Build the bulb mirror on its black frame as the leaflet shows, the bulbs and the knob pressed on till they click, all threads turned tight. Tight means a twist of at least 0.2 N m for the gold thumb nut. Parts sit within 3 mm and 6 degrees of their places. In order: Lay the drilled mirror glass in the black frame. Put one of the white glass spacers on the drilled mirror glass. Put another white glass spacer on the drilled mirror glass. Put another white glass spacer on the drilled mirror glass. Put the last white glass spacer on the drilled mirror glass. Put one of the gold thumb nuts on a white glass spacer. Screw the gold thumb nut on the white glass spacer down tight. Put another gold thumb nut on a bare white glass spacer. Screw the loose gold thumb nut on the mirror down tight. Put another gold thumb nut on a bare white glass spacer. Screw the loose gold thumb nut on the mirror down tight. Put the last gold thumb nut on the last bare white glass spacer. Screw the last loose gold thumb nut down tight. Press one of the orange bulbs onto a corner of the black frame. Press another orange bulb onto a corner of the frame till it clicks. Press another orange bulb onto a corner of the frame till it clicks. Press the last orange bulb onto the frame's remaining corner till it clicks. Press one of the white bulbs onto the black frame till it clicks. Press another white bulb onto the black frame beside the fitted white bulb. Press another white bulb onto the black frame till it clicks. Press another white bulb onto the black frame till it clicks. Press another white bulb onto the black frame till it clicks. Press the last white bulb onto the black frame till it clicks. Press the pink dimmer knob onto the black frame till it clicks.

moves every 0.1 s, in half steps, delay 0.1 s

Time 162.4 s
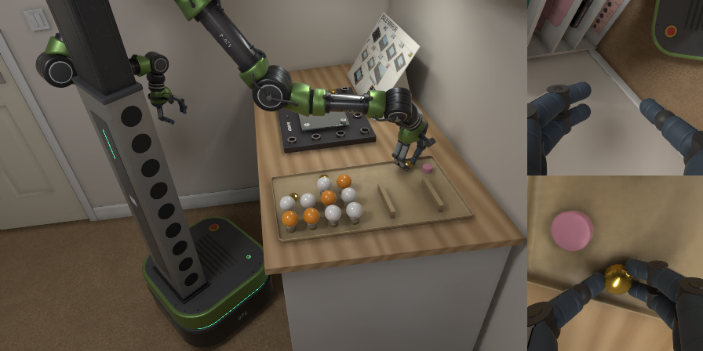C538 R591698500500600500413500451018t500483645i512518646m488518647e492626505 L388693609529592526430539440045t500532645i512469647m488470647e320611553

R474400535500488500500
R453412569500474500500
R430436602500462500500
R413460628500452502500
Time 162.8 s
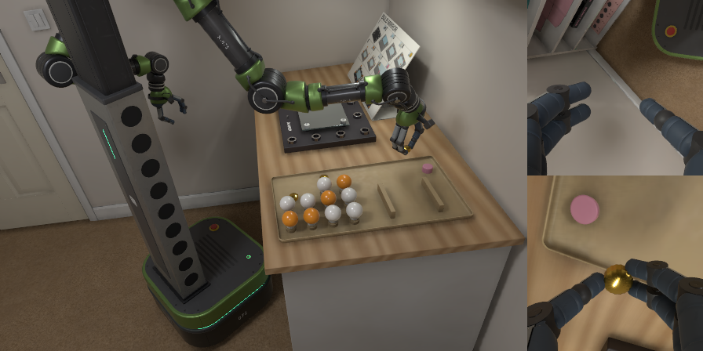C538 R588684504500600500415500447018t500483645i512518646m488518647e487629507 L388693609529592526430539440045t500532645i512469647m488470647e320611553

R402478641500448502500
R397490650500444502500
R396496652500444502500
R396498654502442502500
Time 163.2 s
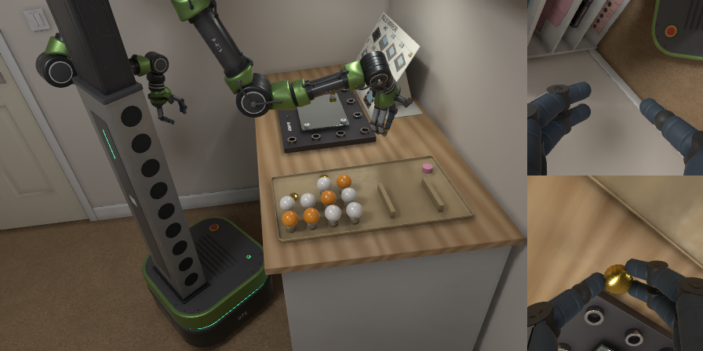C538 R575679525500600499432499426018t500483645i512518646m488518647e477634513 L388693609529592526430539440045t500532645i512469647m488470647e320611553

R396500654502442502500
R394500654502442502500
R394500654502442502500
R394500652502442502500
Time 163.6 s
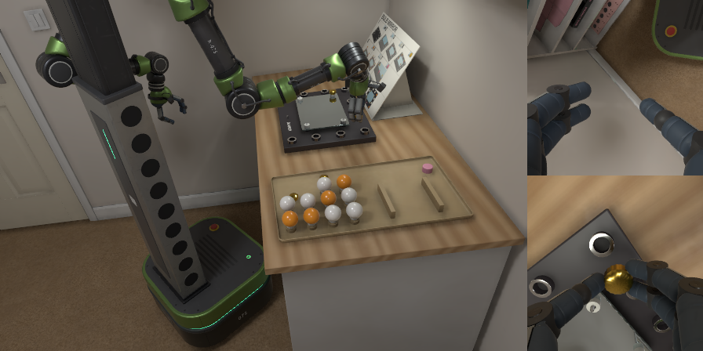C538 R559679549500600499458499409018t500483645i512518646m488518647e468636517 L388693609529592526430539440045t500532645i512469647m488470647e320611553

R396500652502442500500
R396502654502442500500
R396500654502442502500
R394500654500442502500
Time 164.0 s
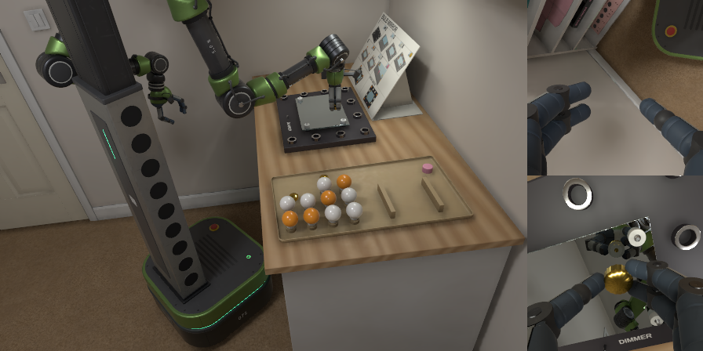C538 R540679576501600499492499400018t500483645i512518646m488518647e462637522 L388693610529592526430539440045t500532645i512469647m488470647e320611553

R396500654500442502500
R398500652502444502500
R403502643502446502500
R418512617502456502500
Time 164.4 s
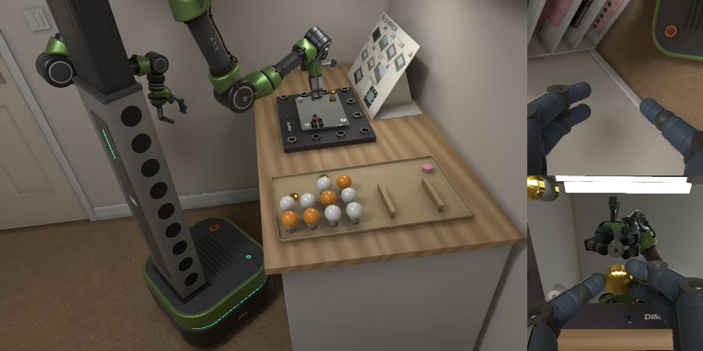C538 R525679599500600499523499403018t500483645i512518646m488518647e463636529 L388693610529592525430539440045t500532645i512469647m488470647e320611553

R437520589502466502500
R461520552
R481512526502490500500
hold
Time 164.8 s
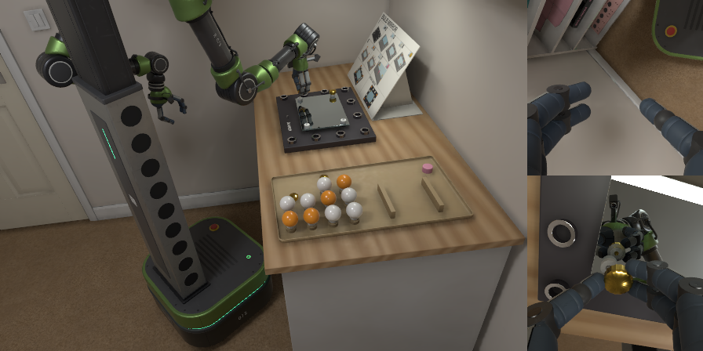C538 R515682613500600499539499408018t500483645i512518646m488518647e464635534 L388693610529592525430539440045t500532645i512469647m488470647e320611553

hold
hold
hold
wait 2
R500500498
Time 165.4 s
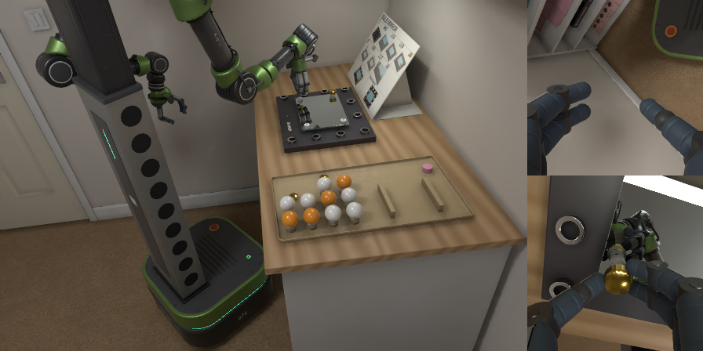C538 R515682614500600500540500408018t500483645i512518646m488518647e464635534 L388693610529592525430539440045t500532645i512469647m488470647e320611553

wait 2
R500502498
R500506498
R500510496
R498514496
R498514496
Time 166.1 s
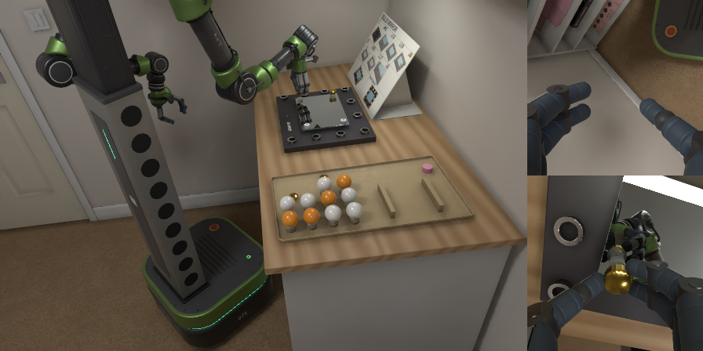C538 R515683613500600500540500408018t500483645i512518646m488518647e464635534 L388693610529592525430539440045t500532645i512469647m488470647e320611553

R498514498t500509497m500489496
R500512500
R500510500
R500498498
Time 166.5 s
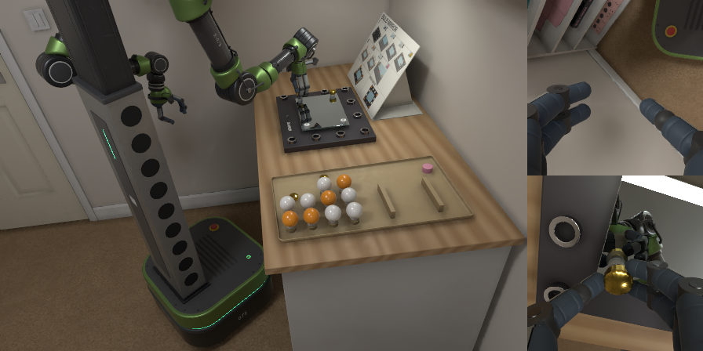C538 R515685613500600500540500408018t500483645i512518646m488518646e464635534 L388693610530592525430539440045t500532645i512469647m488470647e320611553

R500492498
hold
hold
hold
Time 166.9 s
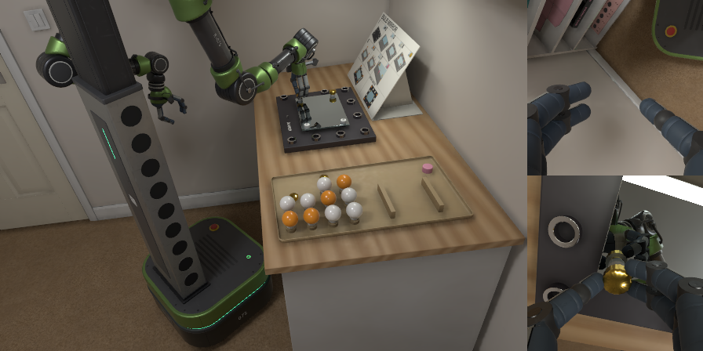C538 R515686613500600500540500408018t500482646i512517646m488517646e464635534 L388693610529592525430539440045t500532645i512469647m488470647e320611553

hold
Rt500514495i500491497m500488496
R502502500t500516493i500489496m500486495
Rt500517493
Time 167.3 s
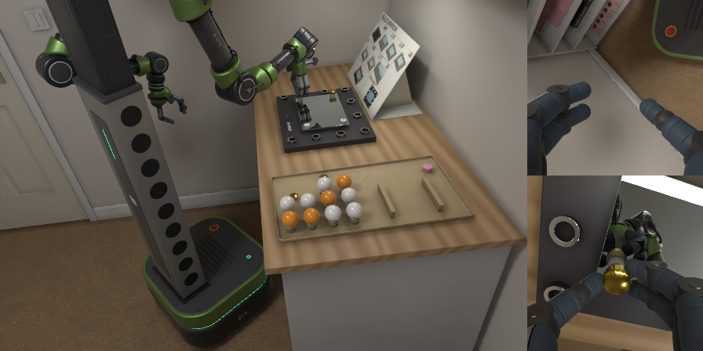C538 R515685613500600500540500408018t500483645i512517646m488517646e464635534 L388693610530592525430539440045t500532645i512469647m488470647e320611553

R502502500i500488496
R500502500t500515494
R498502500
R496502502
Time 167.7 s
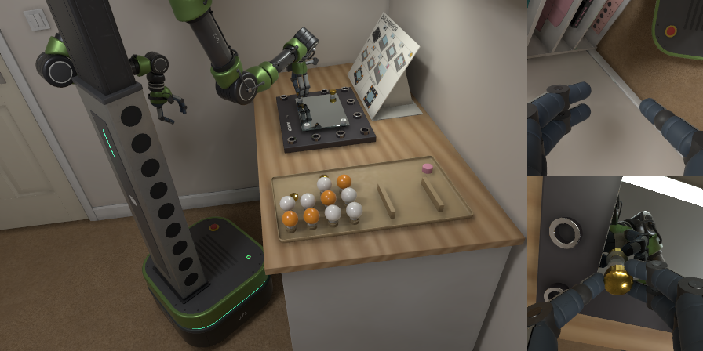C538 R515685613500600500540500408017t500483645i512517646m488518646e464635534 L388693610530592525430539440045t500532645i512469647m488470647e320611553

hold
R496502500
R496502498
R494502497
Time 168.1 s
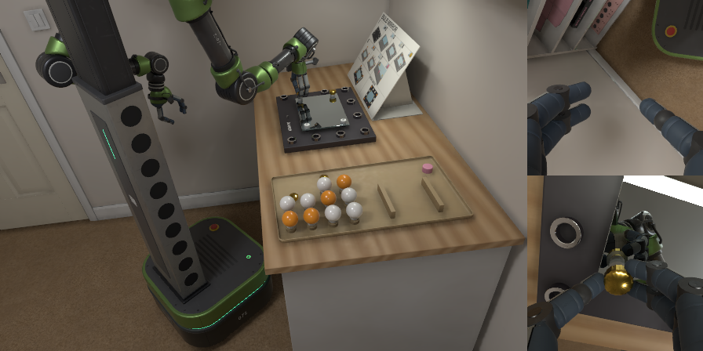C538 R515685614500600500540500408017t500484645i512517646m488518646e464635534 L388693610530592525430539440045t500532645i512469647m488470647e320611553

R496502496
hold
R500498496
R502498496
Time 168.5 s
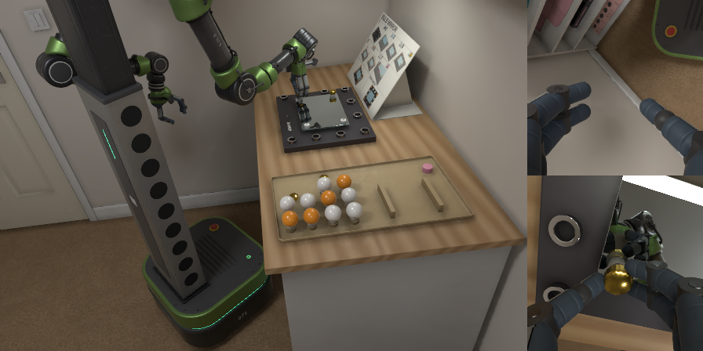C538 R514685613500600500540500408017t500484645i512517646m488517646e463635534 L388693610529592525430539440045t500532645i512469647m488470647e320611553

R502500496
R504500498
R504502498
R504502500
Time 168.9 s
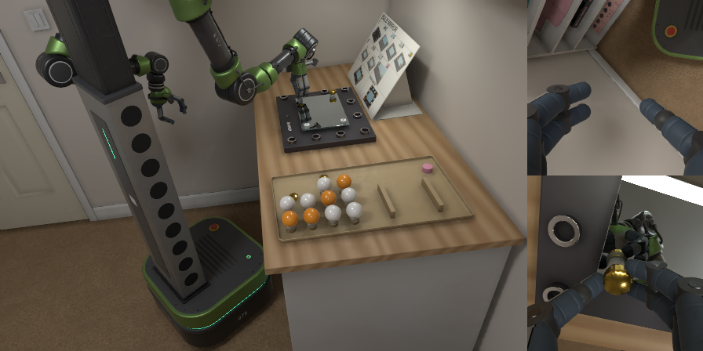C538 R515686613500600500540500408017t500483645i512517646m488517646e464635534 L388693610529592525430539440045t500532645i512469647m488470647e320611553

R502502500
R500502500
hold
hold
hold
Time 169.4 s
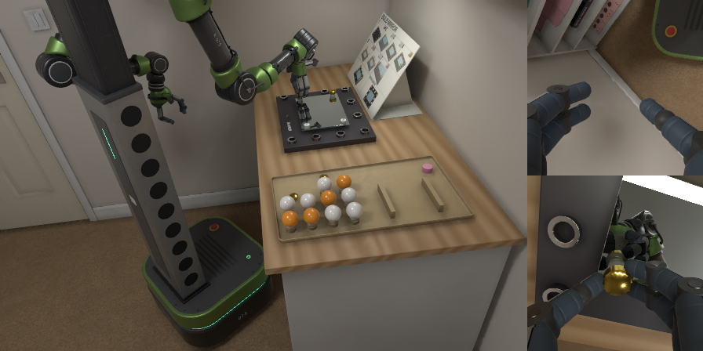C538 R515686613500600500540500408016t500483645i512517646m488517646e464635534 L388693610530592525430539440045t500532645i512469647m488470647e320611553

R500500498500538500500
R502500498500578500500
R502500498502608500500
R502500498502616500500t500512496i500491497m500490496
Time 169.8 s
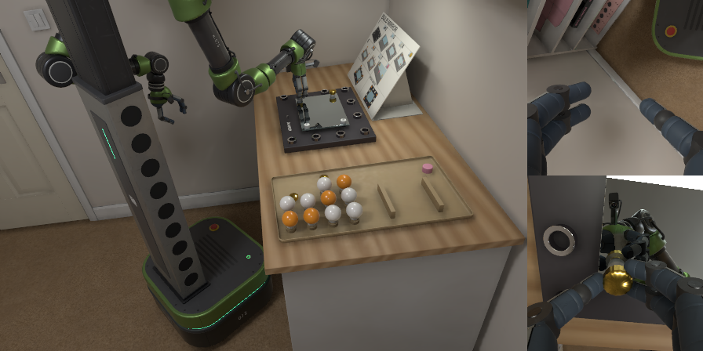C538 R515686613499600499511499401016t500483645i512516646m488516646e461636531 L388693610529592525430539440045t500532645i512469647m488470647e320611553

R502498498504588500500t500504499i500497499m500497499
Rt500499500i500501500m500501500
Rt500499499i500503500m500503500
R500500500500508498500t500498499i500504500m500504500
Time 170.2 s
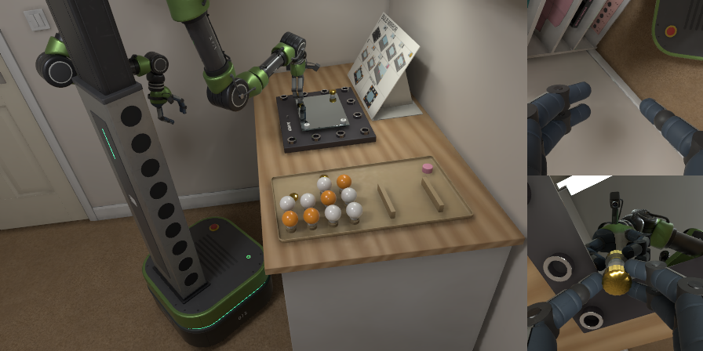C538 R515686613499600501473501404020t500480646i512518646m488518646e457637529 L388693610530592525430539440045t500532645i512469647m488470647e320611553

Rt500497499i500505500m500504500
Rt500487500i500512500m500513500
Rt500485500i500513500m500513500
Rt500489500
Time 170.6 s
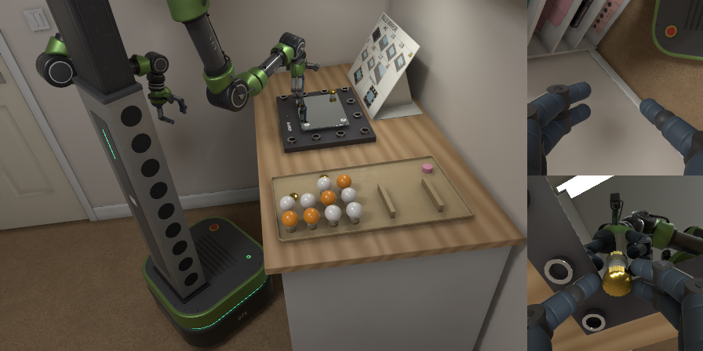C538 R515686613500600500472500404035t500474645i512525646m488525646e457637529 L388693610529592525430539440045t500532645i512469647m488470647e320611553

Rt500495500m500505500
hold
hold
R500498496
R496496484
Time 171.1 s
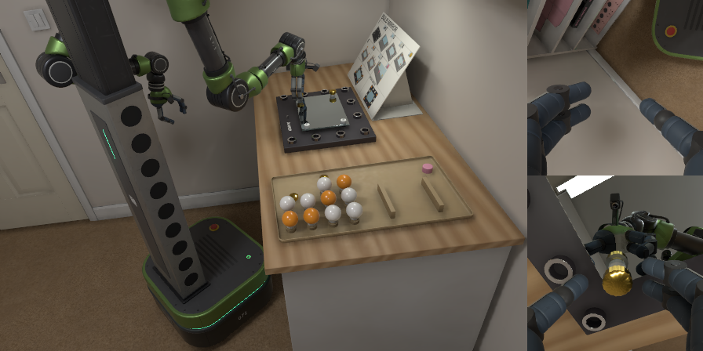C538 R515686613500600500472500404050t500466645i512533646m488533646e457637529 L388693610529592525430539440045t500532645i512469647m488470647e320611553

R493494473
R491494473
hold
hold
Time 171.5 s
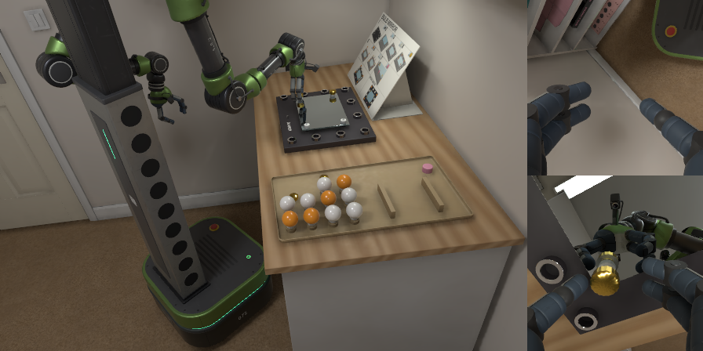C538 R514685610500600500472500404050t500466645i512533646m488533646e455638526 L388693610530592525430539440045t500532645i512469647m488470647e320611553

hold
R500500498
Rt500501501
hold
hold
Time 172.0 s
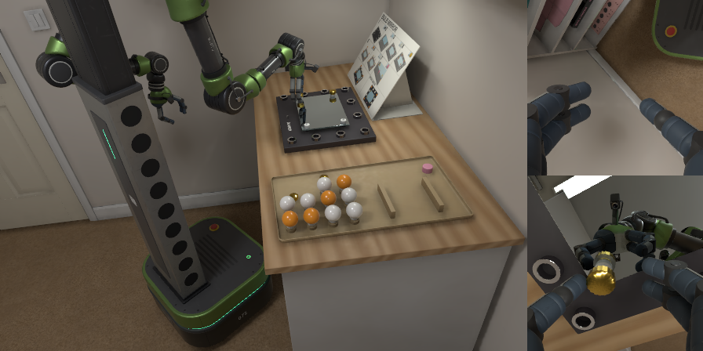C538 R514685610500600500472500404051t500465646i512533646m488533646e455638526 L388693610529592525430539440045t500532645i512469647m488470647e320611553

R518500484
R531500467
R523500449
R499498438t500502499
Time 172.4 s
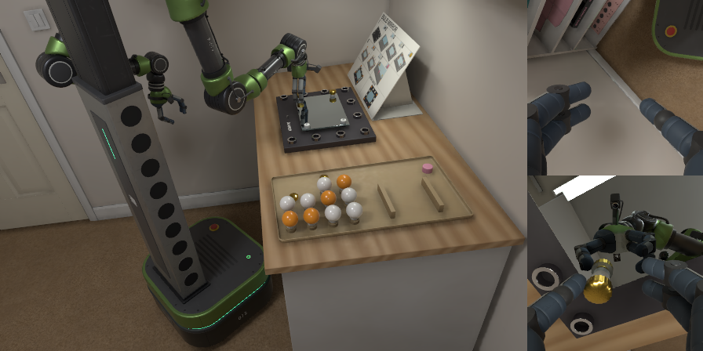C538 R517686607500600500472500404052t500464646i512533646m488533646e455638526 L388693610530592525430539440045t500532645i512469647m488470647e320611553

R470498445t500503499
R450498461
R439500494
R442500524
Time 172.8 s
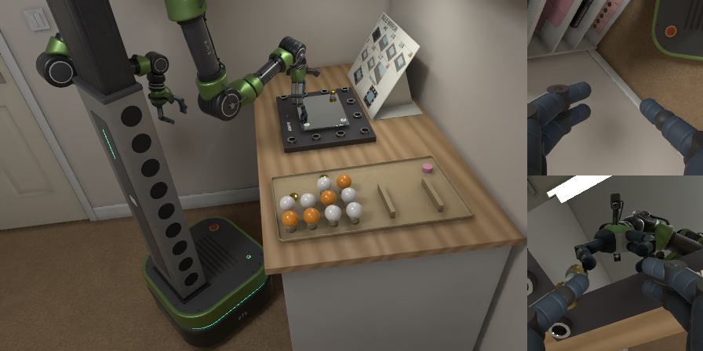C538 R512685599500600500472500404049t500467645i512533646m488533646e450639519 L388693609529592526430539440045t500532645i512469647m488470647e320611553

R465498548
R494500559t500498500
R526500552t500496500
R548500537t500493501
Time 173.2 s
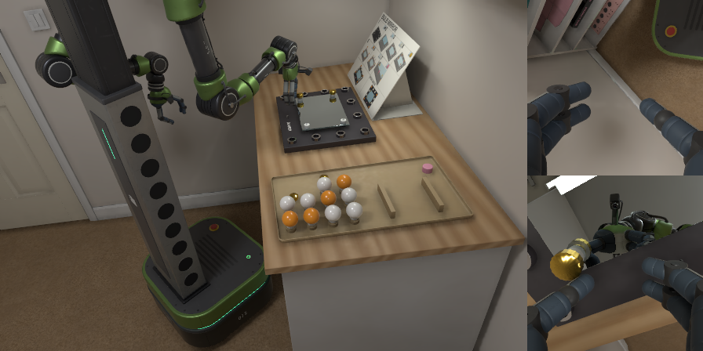C538 R508685605500600500472500404044t500472644i512533646m488533646e450639520 L388693609530592526430539440045t500532645i512469647m488470647e320611553

R561498508t500491501
R566498477t500493501
R541502449
R511500436
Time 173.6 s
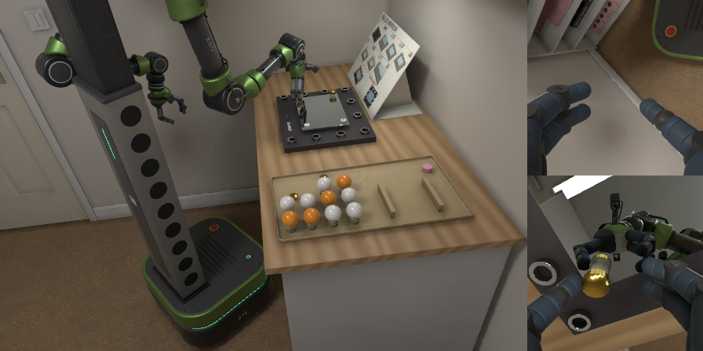C538 R516685607500600500473500404055t500460646i512533646m488533646e455638525 L388694610530592525430539440045t500532645i512469647m488470647e320611553

R476498444t500503500
R450498463t500504500
R439498494t500506500
R440500525t500504500
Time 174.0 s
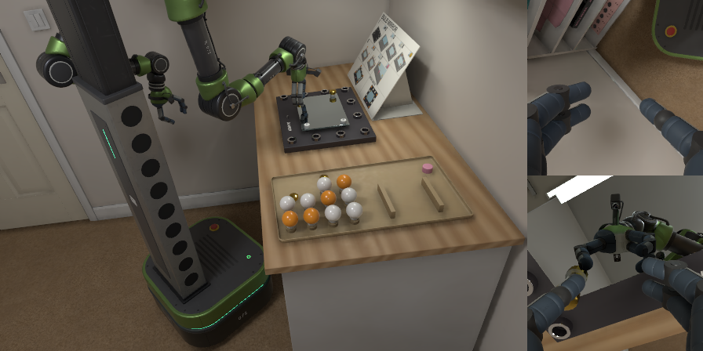C538 R514685599500600500471500404051t500464646i512533646m488533646e451639520 L388693609529592526430539440045t500532645i512469647m488470647e320611553

R463500548
R492500559
R526500554t500498500
R550498537t500494501
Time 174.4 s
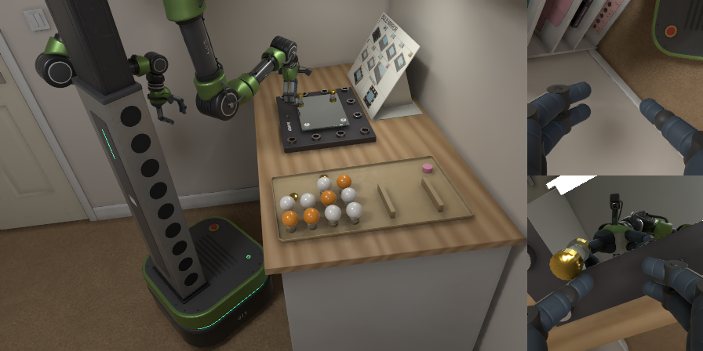C538 R508685605500600500472500404045t500471645i512533646m488533646e450639520 L387693609530592526430539440045t500532645i512469647m488470647e320611553

R563498507t500492501
R566498477t500493501
R539502450t500499500
R509500437t500502499
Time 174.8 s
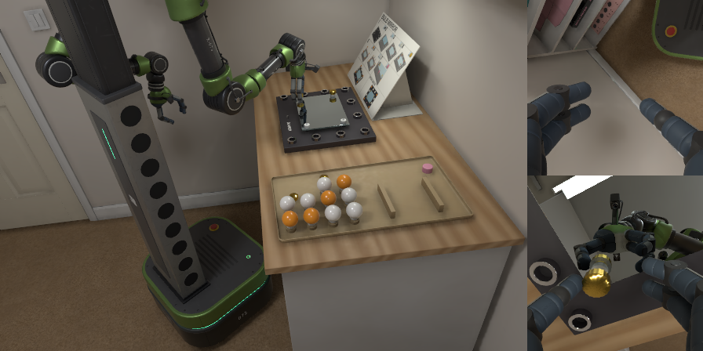C538 R516685607500600500473500404055t500461646i512533646m488533646e455638525 L388694610530592525430539440045t500532645i512469647m488470647e320611553

R476498444t500504499
R450498463t500505499
R439500494t500506500
R440500525t500504500
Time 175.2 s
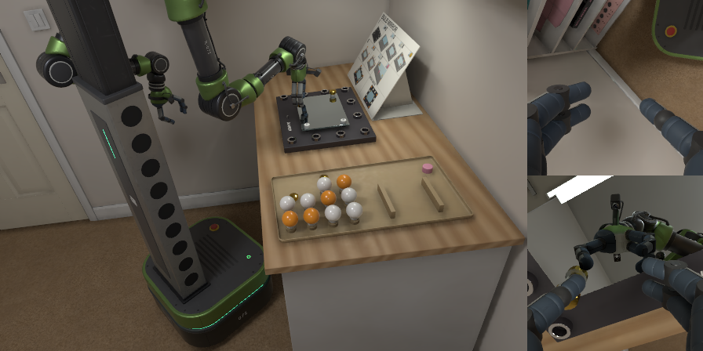C538 R512685599500600500471500404050t500466645i512533646m488533646e450639519 L388693609529592526430539440045t500532645i512469647m488470647e320611553

R465500548
R492500559
R526500552t500498500
R548498537t500494501
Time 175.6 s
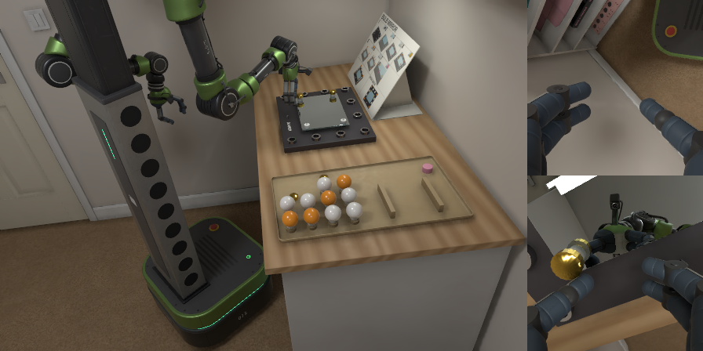C538 R508685606500600500472500404044t500472645i512533646m488533646e450639520 L387693609530592526430539440045t500532645i512469647m488470647e320611553

R561498508t500493501
R566498477t500493501
R541502449
R511500436t500502500
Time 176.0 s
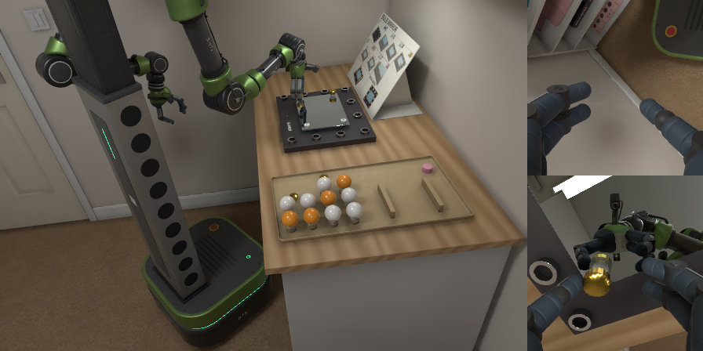C538 R516685608500600500473500404055t500461646i512533646m488533646e455638525 L388694610530592525430539440045t500532645i512469647m488470647e320611553

R476498444t500504500
R450498461t500505500
R439500492t500506499
R440500523t500503499
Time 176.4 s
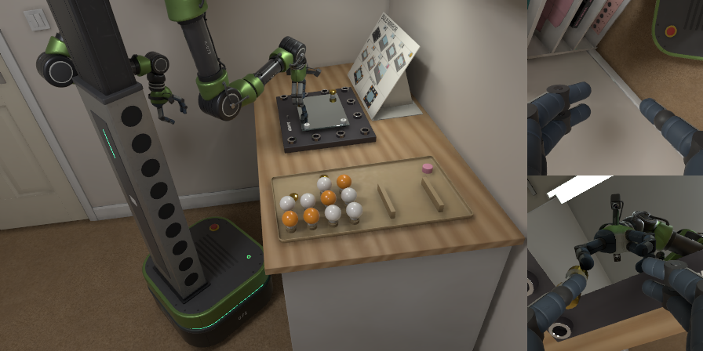C538 R514685599500600500471500404051t500465646i512533646m488533646e451639520 L388693609529592526430539440045t500532645i512469647m488470647e320611553

R465500548
R494500559
R526500552t500498501
R546498537t500495501
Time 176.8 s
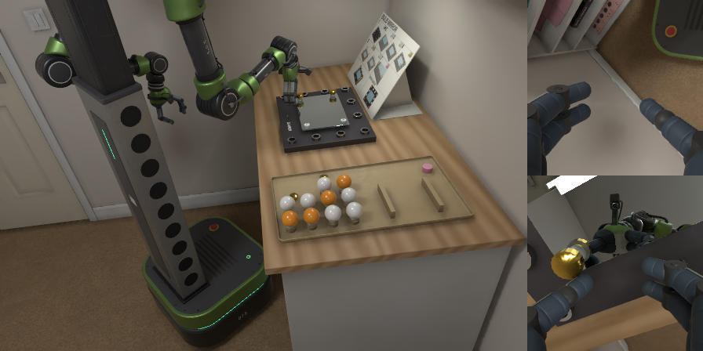C538 R508685606500600500472500404045t500471644i512533646m488533646e450639520 L387693609530592526430539440045t500532645i512469647m488470647e320611553

R547498521t500493502
Rt500494501
hold
hold
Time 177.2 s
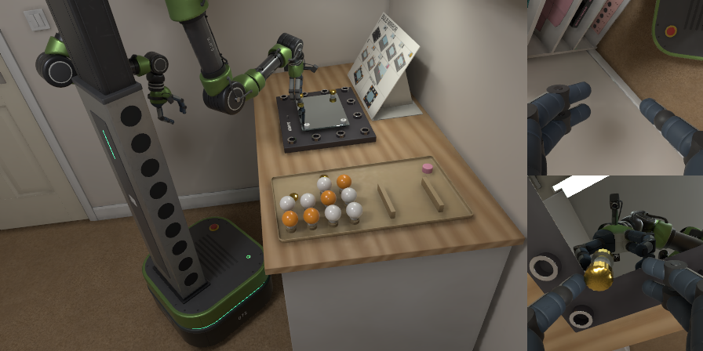C538 R514686610500600500473500404053t500463646i512533646m488533646e455638526 L388693610530592525430539440045t500532645i512469647m488470647e320611553

Rt500501500
Rt500502499
hold
Rt500503499
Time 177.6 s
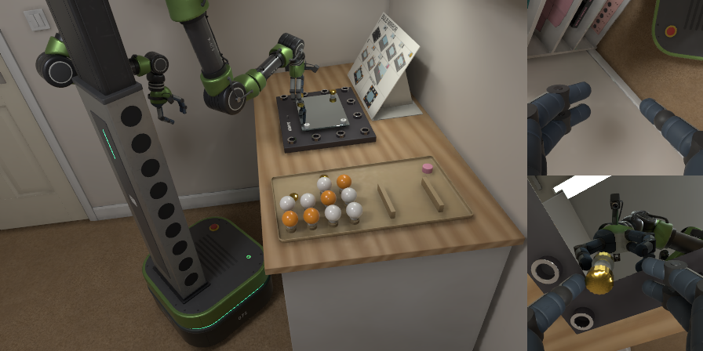C538 R514685609500600500472500404052t500464646i512533646m488533646e455638526 L388693610530592525430539440045t500532645i512469647m488470647e320611553

R509500491
R526502477
R528502459t500503500
R512502442
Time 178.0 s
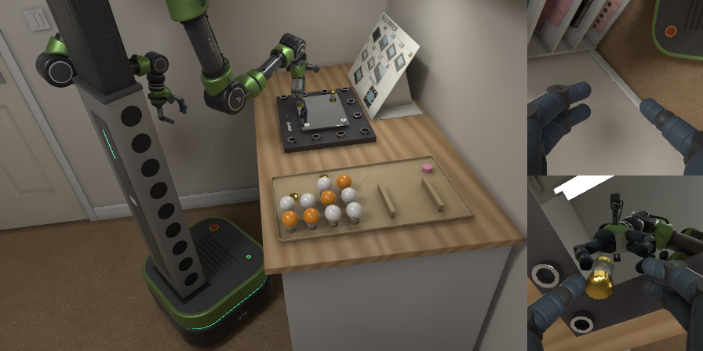C538 R517686607500600500472500404052t500464645i512533646m488533646e455638525 L388693610529592525430539440045t500532645i512469647m488470647e320611553

R484502441
R457500452t500504500
R443500476
R436500507
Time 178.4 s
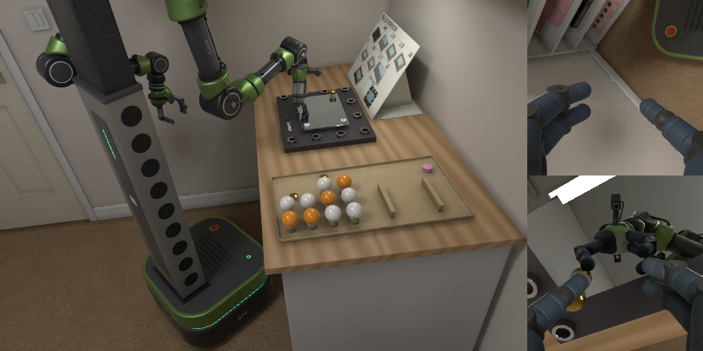C538 R515686600500600501471501404049t500467645i512533646m488533646e452639521 L388693609529592525430539440045t500532645i512469647m488470647e320611553

R451500535
R478498555
R510500555t500498500
R539500544t500496501
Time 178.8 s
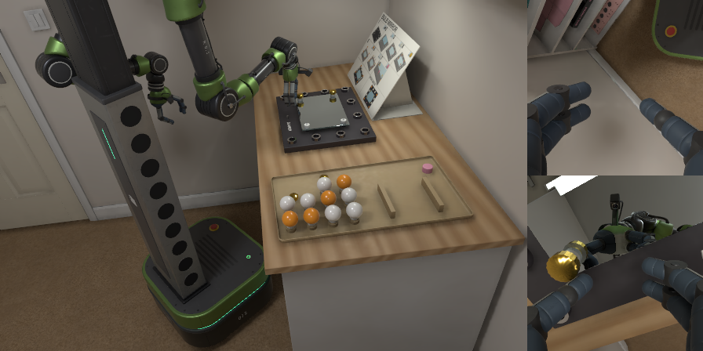C538 R508686604500600500472500404045t500471645i512533646m488533646e450639519 L387693609530592526430539440045t500532645i512469647m488470647e320611553

R557500522t500492501
R566498493t500491501
R554500462t500496500
R526500441
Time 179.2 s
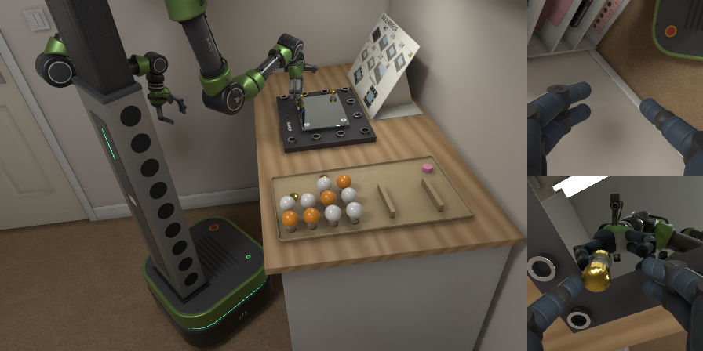C538 R516686607500600500473500404055t500461646i512533646m488533646e455638525 L388694610530592525430539440045t500532645i512469647m488470647e320611553

R493500438t500503500
R462498450t500505500
R443498476t500506500
R434500507t500507499
